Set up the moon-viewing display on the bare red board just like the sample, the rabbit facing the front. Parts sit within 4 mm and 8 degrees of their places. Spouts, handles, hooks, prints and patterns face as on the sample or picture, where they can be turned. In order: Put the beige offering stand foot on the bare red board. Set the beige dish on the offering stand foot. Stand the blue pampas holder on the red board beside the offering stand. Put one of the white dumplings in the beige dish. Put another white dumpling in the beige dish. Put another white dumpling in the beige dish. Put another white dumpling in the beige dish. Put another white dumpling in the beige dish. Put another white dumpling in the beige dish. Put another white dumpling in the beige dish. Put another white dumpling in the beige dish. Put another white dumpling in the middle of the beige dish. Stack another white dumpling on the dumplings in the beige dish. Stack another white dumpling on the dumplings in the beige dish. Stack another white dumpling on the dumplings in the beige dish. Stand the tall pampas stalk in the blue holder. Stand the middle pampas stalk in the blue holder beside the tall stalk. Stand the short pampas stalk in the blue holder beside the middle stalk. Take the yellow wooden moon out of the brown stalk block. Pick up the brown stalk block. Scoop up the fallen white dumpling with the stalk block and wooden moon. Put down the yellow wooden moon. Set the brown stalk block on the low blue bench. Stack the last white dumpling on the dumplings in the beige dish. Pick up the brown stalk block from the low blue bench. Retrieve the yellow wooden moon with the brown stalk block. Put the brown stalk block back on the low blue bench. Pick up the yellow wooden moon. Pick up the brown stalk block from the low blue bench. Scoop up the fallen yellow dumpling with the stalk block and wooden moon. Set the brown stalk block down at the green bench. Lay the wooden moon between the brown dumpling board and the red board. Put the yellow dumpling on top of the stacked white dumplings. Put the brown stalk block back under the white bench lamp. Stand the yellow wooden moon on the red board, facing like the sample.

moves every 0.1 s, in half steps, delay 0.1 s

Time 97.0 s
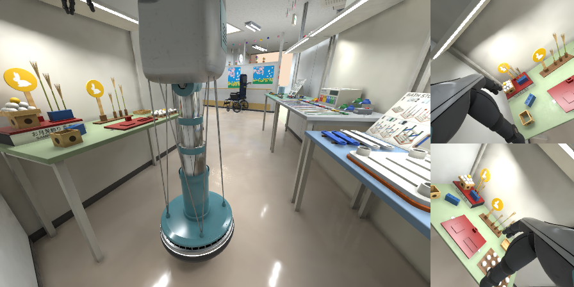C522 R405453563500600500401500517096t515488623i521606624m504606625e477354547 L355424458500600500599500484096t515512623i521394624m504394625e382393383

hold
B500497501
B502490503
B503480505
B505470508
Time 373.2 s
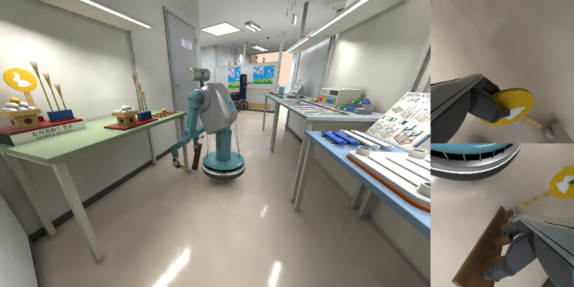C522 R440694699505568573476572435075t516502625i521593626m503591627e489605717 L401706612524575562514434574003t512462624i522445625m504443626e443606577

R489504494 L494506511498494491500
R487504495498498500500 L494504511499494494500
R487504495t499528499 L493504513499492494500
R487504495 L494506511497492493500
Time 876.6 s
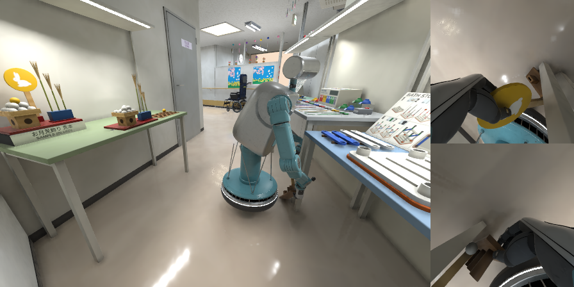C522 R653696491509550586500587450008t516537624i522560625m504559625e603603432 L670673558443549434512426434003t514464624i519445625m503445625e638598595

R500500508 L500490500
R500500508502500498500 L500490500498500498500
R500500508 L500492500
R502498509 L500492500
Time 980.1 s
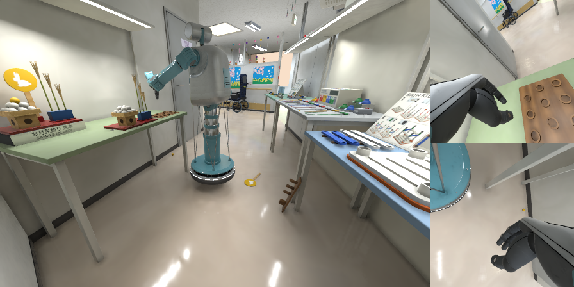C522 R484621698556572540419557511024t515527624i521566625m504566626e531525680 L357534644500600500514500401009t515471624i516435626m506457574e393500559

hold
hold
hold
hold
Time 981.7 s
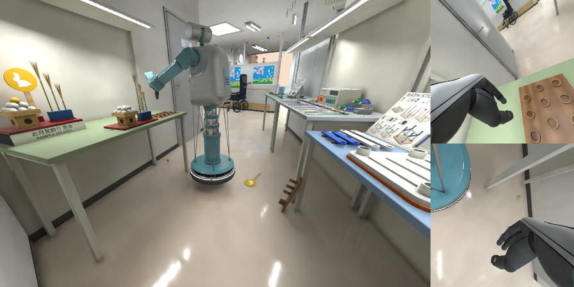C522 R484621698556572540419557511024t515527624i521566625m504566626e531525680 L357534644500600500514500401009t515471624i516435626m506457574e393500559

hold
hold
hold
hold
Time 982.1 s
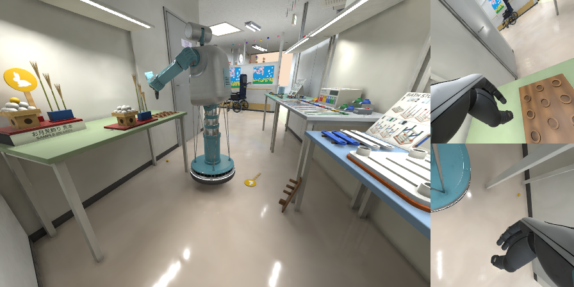C522 R484621698556572540419557511024t515527624i521566625m504566626e531525680 L357534644500600500514500401009t515471624i516435626m506457574e393500559

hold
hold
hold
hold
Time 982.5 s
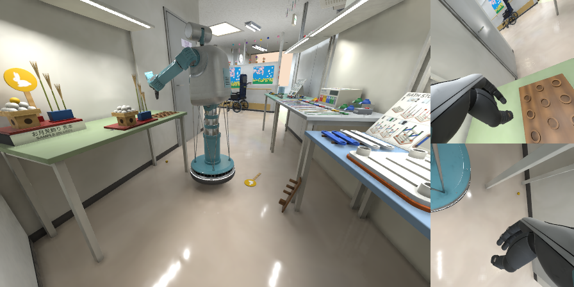C522 R484621698556572540419557511024t515527624i521566625m504566626e531525680 L357534644500600500514500401009t515471624i516435626m506457574e393500559

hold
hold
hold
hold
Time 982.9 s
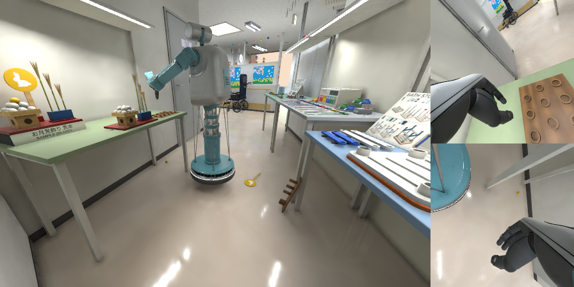C522 R484621698556572540419557511024t515527624i521566625m504566626e531525680 L357534644500600500514500401009t515471624i516435626m506457574e393500559

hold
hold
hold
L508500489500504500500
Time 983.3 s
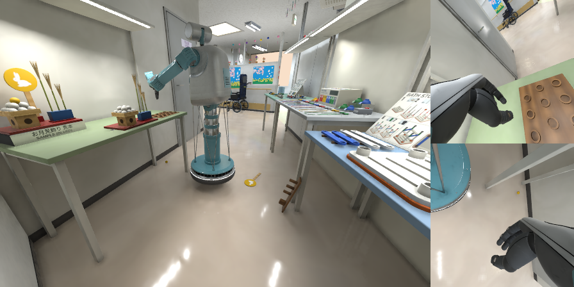C522 R484621698556572540419557511024t515527624i521566625m504566626e531525680 L357534644500600500514500401009t515471624i516435626m506457574e393500559

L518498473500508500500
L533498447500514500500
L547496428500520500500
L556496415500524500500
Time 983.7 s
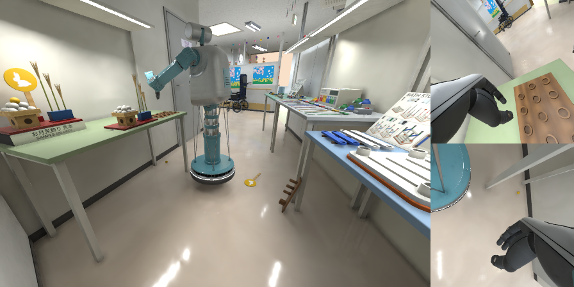C522 R484621698556572540419557511024t515527624i521566625m504566626e531525680 L362534636500600500507500400009t515471624i516435626m506457574e394501553

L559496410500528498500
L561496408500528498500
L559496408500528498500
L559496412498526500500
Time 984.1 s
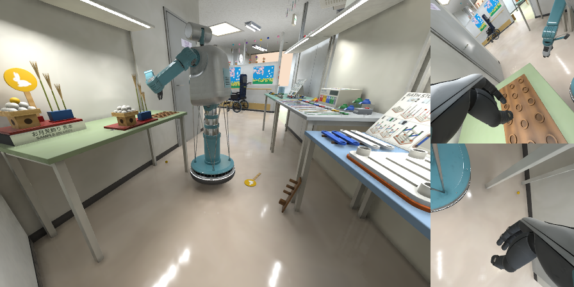C522 R484621698556572540419557511024t515527624i521566625m504566626e531525680 L375533617500600500488500401009t515471624i516435626m506457574e398503534

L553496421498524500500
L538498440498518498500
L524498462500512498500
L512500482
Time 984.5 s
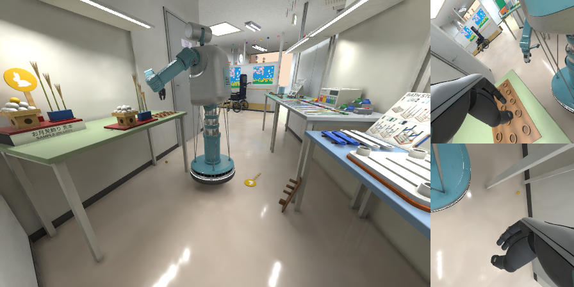C522 R484621698556572540419557511024t515527624i521566625m504566626e531525680 L384532602500600500473500404009t515471624i516435626m506457574e404500519

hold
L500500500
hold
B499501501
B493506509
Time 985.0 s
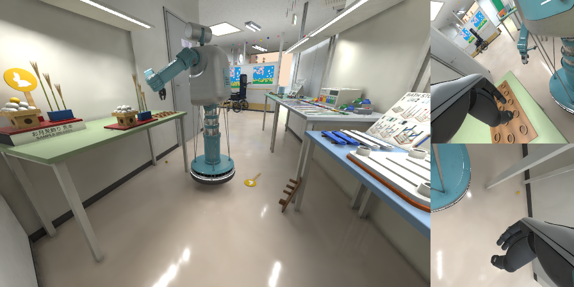C522 R484621698556572540419557511024t515527624i521566625m504566626e531525680 L385532601500600500472500404009t515471624i516435626m506457574e405500517

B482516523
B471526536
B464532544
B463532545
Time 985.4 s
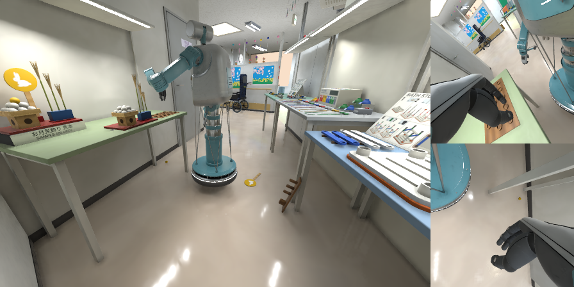C522 R482621686553572545418557505024t515527624i521566625m504566626e531525674 L392532582500600500479500402009t515471624i516435626m506457574e416500503

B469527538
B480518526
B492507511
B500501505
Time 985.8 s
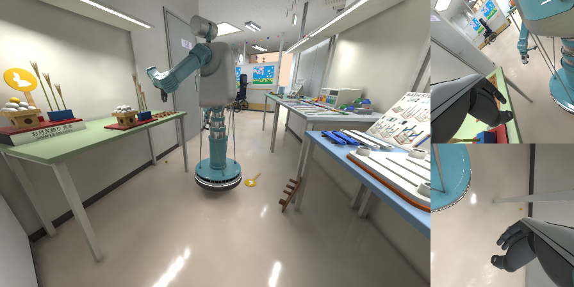C522 R482620671548572550418557497024t515527624i521566625m504566626e532525662 L403532558500600501489500401009t515471624i516435626m506457574e437499479

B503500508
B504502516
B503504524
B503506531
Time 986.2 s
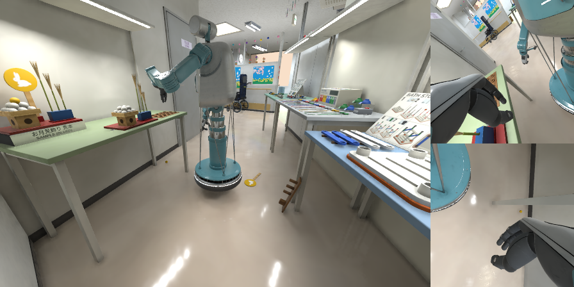C522 R478621670546572552418557494024t515527624i521566625m504566626e529525663 L402532554500600500493500400009t515471624i516435626m506457574e440500477

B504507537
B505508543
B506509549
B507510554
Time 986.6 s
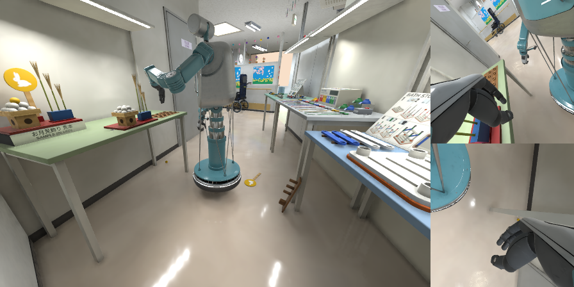C522 R465621663540572557419557484024t515527624i521566625m504566626e518525662 L404532539500600500505500400009t515471624i516435626m506457574e450500468

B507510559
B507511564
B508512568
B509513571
